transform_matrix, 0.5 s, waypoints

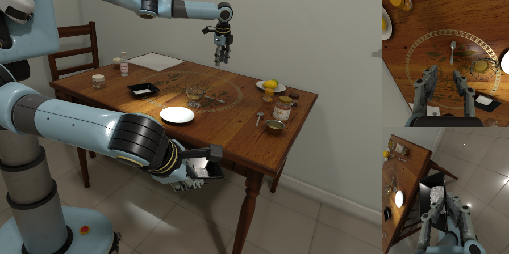R 634 59 160, 10 65 -75, 52 -68 -52, 4. L 335 801 198, -2 20 -98, -15 -97 -19, 36. Camera 843 -345 559, -42 75 -50, 85 52 7
right matrix: 0.847 0.522 0.103 0.634 0.339 -0.679 0.651 0.059 0.410 -0.516 -0.752 0.160; gripper: 0.004
left matrix: 0.989 -0.146 -0.021 0.335 -0.139 -0.971 0.195 0.801 -0.049 -0.190 -0.980 0.198; gripper: 0.036

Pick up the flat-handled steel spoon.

right matrix: 0.847 0.522 0.103 0.634 0.338 -0.678 0.652 0.059 0.410 -0.518 -0.751 0.045; gripper: 0.000
left matrix: 0.989 -0.146 -0.020 0.335 -0.139 -0.971 0.196 0.801 -0.048 -0.191 -0.980 0.082
